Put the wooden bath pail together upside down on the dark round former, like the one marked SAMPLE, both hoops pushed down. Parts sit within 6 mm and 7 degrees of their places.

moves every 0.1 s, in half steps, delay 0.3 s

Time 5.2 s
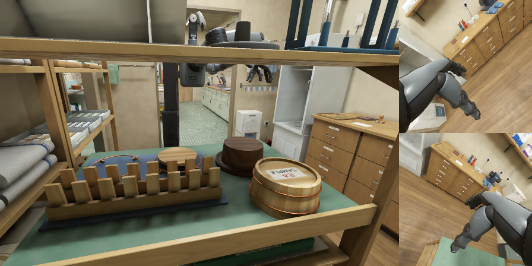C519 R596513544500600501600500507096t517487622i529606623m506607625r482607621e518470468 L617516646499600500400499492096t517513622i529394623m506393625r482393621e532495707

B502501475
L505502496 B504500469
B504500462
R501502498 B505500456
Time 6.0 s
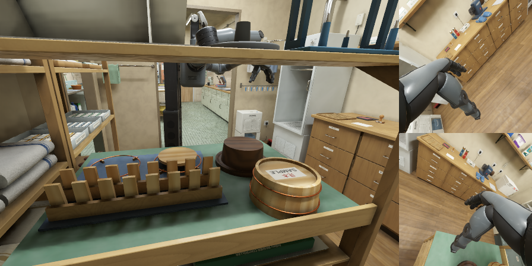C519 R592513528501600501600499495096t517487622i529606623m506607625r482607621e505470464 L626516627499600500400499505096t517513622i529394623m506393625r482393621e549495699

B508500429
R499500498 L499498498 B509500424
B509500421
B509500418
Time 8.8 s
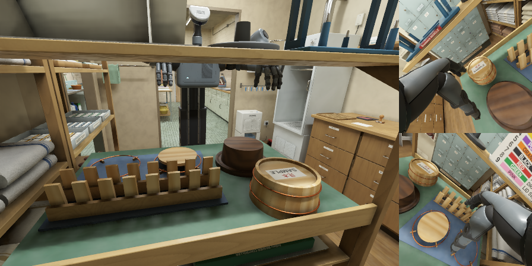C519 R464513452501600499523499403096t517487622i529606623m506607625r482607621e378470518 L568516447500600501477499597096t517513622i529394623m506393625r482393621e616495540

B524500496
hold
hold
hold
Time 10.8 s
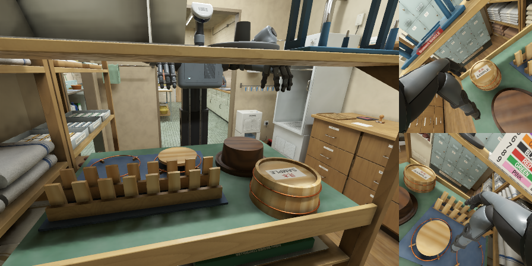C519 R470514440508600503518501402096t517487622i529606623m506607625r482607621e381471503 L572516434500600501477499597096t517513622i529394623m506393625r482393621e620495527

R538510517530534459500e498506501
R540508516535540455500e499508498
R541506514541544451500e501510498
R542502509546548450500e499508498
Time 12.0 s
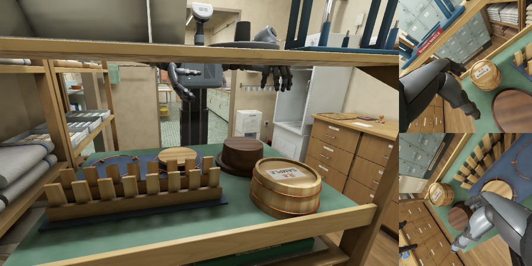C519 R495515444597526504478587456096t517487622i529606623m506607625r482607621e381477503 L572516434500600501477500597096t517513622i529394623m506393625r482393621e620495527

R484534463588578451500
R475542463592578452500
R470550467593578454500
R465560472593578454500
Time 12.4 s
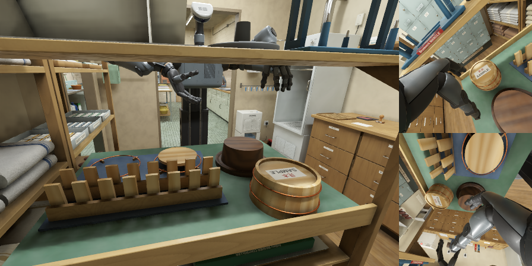C519 R495518435590500457510597521096t517487622i529606623m506607625r482607621e380480503 L572516434500600501477499597096t517513622i529394623m506393625r482393621e620495527

R463566477591580454500
R460572482592578456500
R459574488588578457500
R457576495584578458500
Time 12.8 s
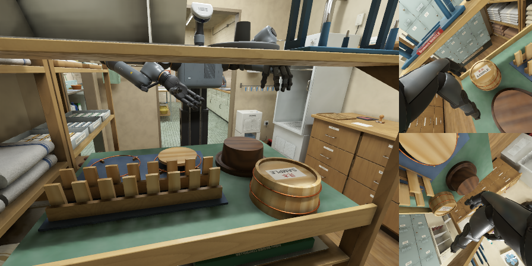C519 R488529426554519418564554555096t517487622i529606623m506607625r482607621e380483503 L572516434500600501477500597096t517513622i529394623m506393625r482393621e620495527

R457576502580576459500
R458576505574574461500
R457574510569574464500e498516507
R458570512563572466500e501510502
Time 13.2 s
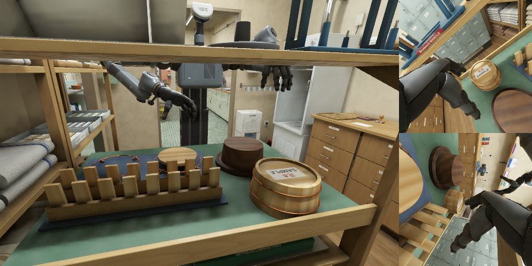C519 R477547424519563424598496522096t517487622i529606623m506607625r482607621e380485504 L572516434500600501477500597096t517513622i529394623m506393625r482393621e620495527

R460566513558570469500e501510502
R463566516553566473500e499506502
R464560518547562475500e499504502
R463552516542558478500
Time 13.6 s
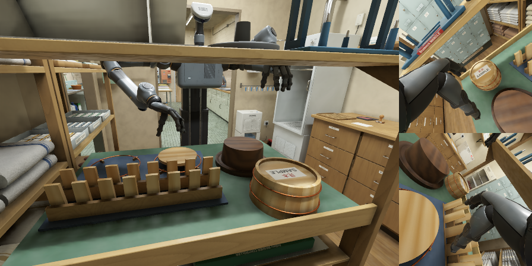C519 R469562426509589455591474467096t517487622i529606623m506607625r482607621e379489505 L572516434500600501477500597096t517513622i529394623m506393625r482393621e620495527

R465550518536554482500
R472542518531548485500
R474536518526540489500e500500500
R479530514520534490500e501500498
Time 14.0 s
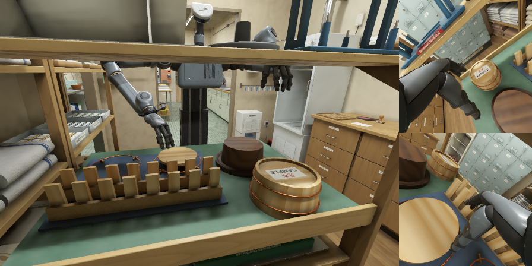C519 R460578431516598489553482417096t517487622i529606623m506607625r482607621e379491506 L572516434500600501477499597096t517513622i529394623m506393625r482393621e620495527

R482524509515528494500
R486520510511520495500
R491512507508512498500
hold
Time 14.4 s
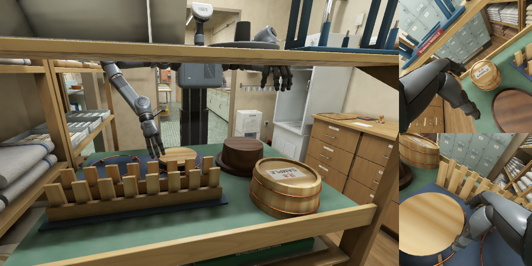C519 R454586435524597502522496403096t517487622i529606623m506607625r482607621e379492507 L572516434500600501477500597096t517513622i529394623m506393625r482393621e620495527

hold
R500498500500500500500
hold
hold
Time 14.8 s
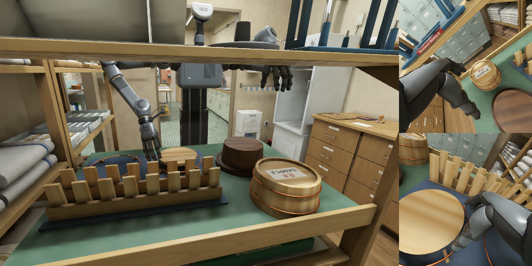C519 R452589437527596506512502401096t517487622i529606623m506607625r482607621e379493507 L572516434500600501477500597096t517513622i529394623m506393625r482393621e620495527

L483512505
L465524508
L448536508501500502500
L438542509
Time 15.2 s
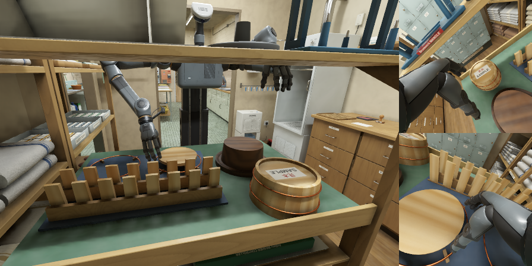C519 R452589437527596506512503401096t517487622i529606623m506607625r482607621e379492507 L572516434500600501477499597096t517513622i529394623m506393625r482393621e620495527

L423556513499498502500
L409564517499498504500
L400570519500500506500
L399570517498500507500
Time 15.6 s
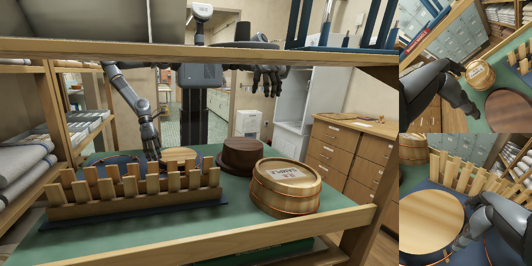C519 R452589437527596506512502401096t517487622i529606623m506607625r482607621e379492507 L562523436499600501477499597096t517513622i529394623m506393625r482393621e617499524

L399572517498498509500e454546469
L401572519498498509500
L403572518498498509500
L403574518499496511500
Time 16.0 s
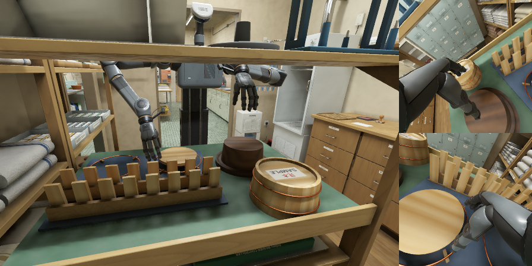C519 R452589437527596506512502401096t517487622i529606623m506607625r482607621e379492507 L544536439496600500476499597096t517513622i529394623m506393625r482393621e609510517

L401574519497496511500
L405576518497498511500e443544489
L421588515497498513500e454542500
R500500500 L441600510497496513500e465544516
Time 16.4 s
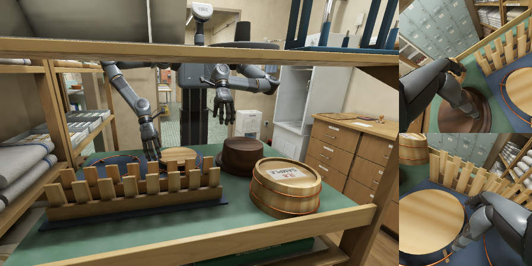C519 R452589437527596506512502401096t517487622i529606623m506607625r482607621e379492507 L522551443490600499474499597096t517513622i529394623m506393625r482393621e597520512

L467602507495496514500e478540525
L487594504495496514500e490532530
L497574503499498511500
L499552502500498506500
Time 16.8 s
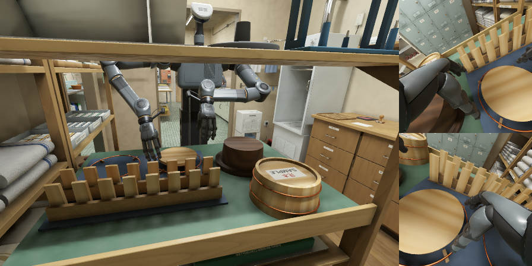C519 R452589437527596506512502401096t517487622i529606623m506607625r482607621e379492507 L502572446481598496472498596096t517513622i529394623m506393625r482393621e586530511

L500528500
hold
hold
hold
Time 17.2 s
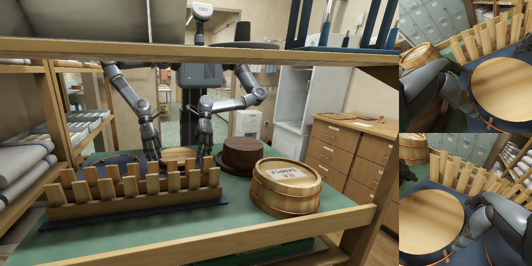C519 R452589437527596506512502401096t517487622i529606623m506607625r482607621e379493507 L499588447474596494470497595096t517513622i529394623m506393625r482393621e584536516

hold
hold
hold
L501498498
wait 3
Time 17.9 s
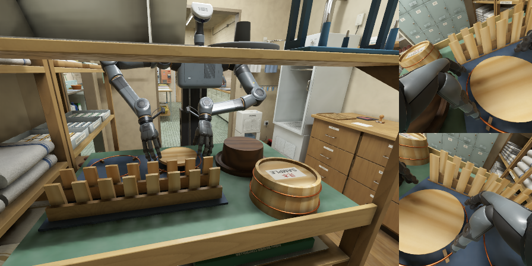C519 R452589437527596506512502401096t517487622i529606623m506607625r482607621e379493507 L499590447474596494469498595096t517513622i529394623m506393625r482393621e584536517

Lm500501500
Lm500515500r501508501
Lm500547486r503537497
Li500501500m500556466r505563472
Lm500544454r504556453
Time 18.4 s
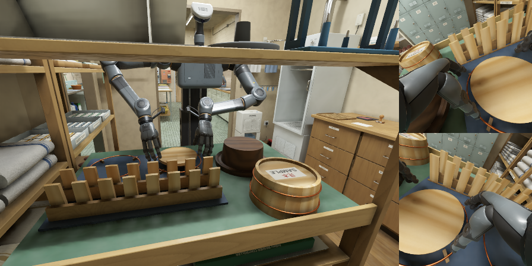C519 R452589437527596506512502401096t517487622i529606623m506607625r482607621e379493507 L499589447474596494470498595096t517513622i529394623m506394625r482393621e584536517

Lm500520464r502529451
Lr500506471
Lm500501494
Lm500500498r500500496
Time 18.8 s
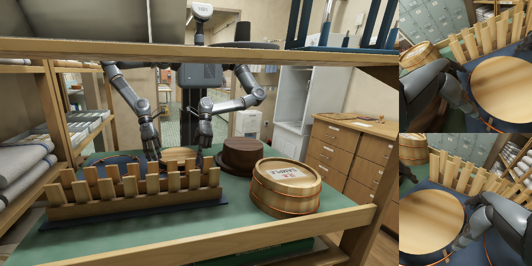C519 R452589437527596506512502401096t517487622i529606623m506607625r482607621e379493507 L499589447474596494469498595072t517513622i529395624m506453586r487458587e584536517

Rm500499500
Rm500485500r501492501
Rm500453486r503463497
Ri500499500m500444466r505437472
Rm500456454r504445451
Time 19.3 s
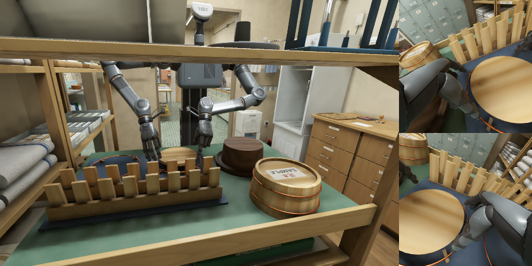C519 R452589437527596506512502401096t517487622i529606623m506607625r482607621e379493507 L499589447474596494469498595071t517513622i529395624m506456575r487460567e584536517

Rm500480464r502470454
Rr500493474
Rm500499494
Rm500500498r500500495
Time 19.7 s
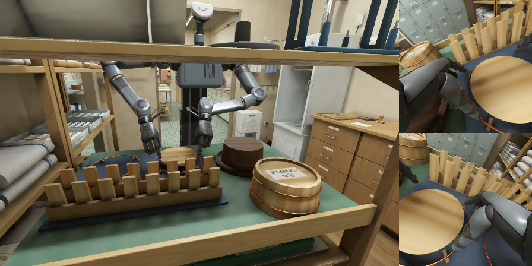C519 R452589437527596506512502401076t517487622i529605624m506555603r486555608e379493507 L499589447474596494469498595071t517513622i529395624m506456575r487460567e584536517

Rr500501496 Li500501501m500506498r500505499
hold
Li500501500m500506498r500505499
Li500499500m500504499r500503501
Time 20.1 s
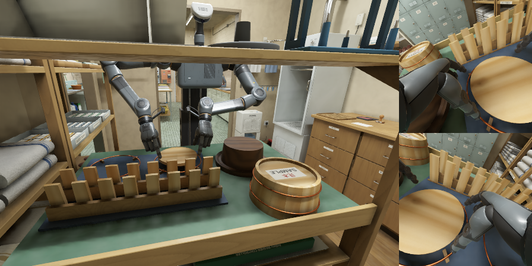C519 R452589437527596506512502401071t517487622i529605624m506544576r487539570e379493507 L499589447474596494470498595071t517513622i529395624m506456575r487460567e584536517

Li500498499m500502499r500502502
Li500499500
Li500499500
hold
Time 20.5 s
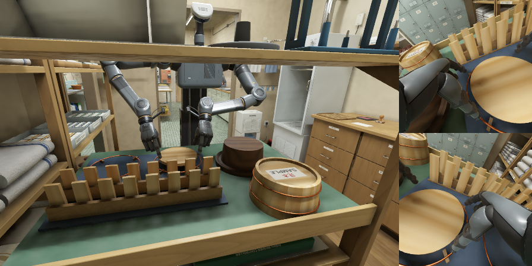C519 R452589437527596506512502401071t517487622i529605624m506544575r487540567e379493507 L499589447474596494469498595067t517513622i529396624m506463573r487466566e584536517

hold
hold
Ri500499501m500494498r500495498
hold
Ri500499500m500494498r500495499
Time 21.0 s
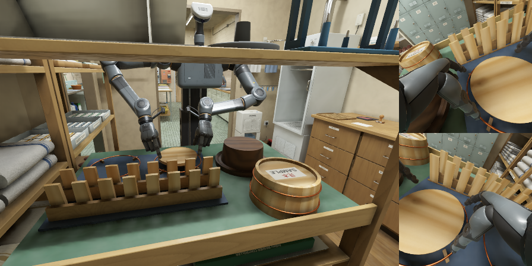C519 R452589437527596506512502401071t517487622i529605624m506544575r487540567e379493507 L499589447474596494470498595068t517513622i529394623m506464573r488467568e584536517

Ri500502499m500496499r500497501
Ri500502499m500498499r500498502
Ri500500501
Rr500499501
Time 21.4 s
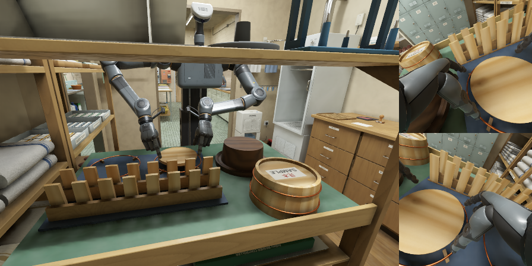C519 R452589437527596506512502401067t517487622i529604624m506538573r487535566e379493507 L499589447474596494470498595068t517513622i529394623m506464573r488467568e584536517

Ri500499500
Ri500501500
hold
hold
